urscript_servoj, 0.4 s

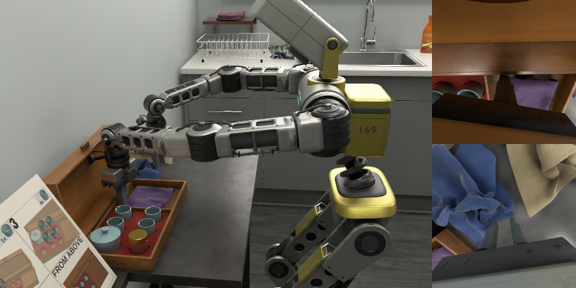R joints 88 18 -101 55 -85 79 -123, 578 -141 814, 0 0 -100, -35 -94 0, 26. L joints 82 7 -87 31 84 -85 9, 615 137 812, 0 0 -100, -26 -97 0, 0. Torso joints 335. Base. Camera 178 1212 1452, 13 -91 -38, -99 -13 -3
servoj([1.5345, 0.3164, -1.7616, 0.9664, -1.4839, 1.3798, -2.1386]) # right
rq_move(194) # right
servoj([1.4356, 0.1142, -1.5132, 0.5338, 1.4669, -1.4783, 0.1589]) # left
rq_move(255) # left
set_torso([0.335])
set_base([0.000, 0.000, 0.0000])

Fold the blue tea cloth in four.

servoj([1.5338, 0.3180, -1.7615, 0.9708, -1.4854, 1.3792, -2.1564]) # right
servoj([1.5099, 0.2522, -1.5484, 0.8487, 1.4915, -1.4776, 0.3895]) # left
rq_move(227) # left
set_base([0.000, 0.000, -0.0003])
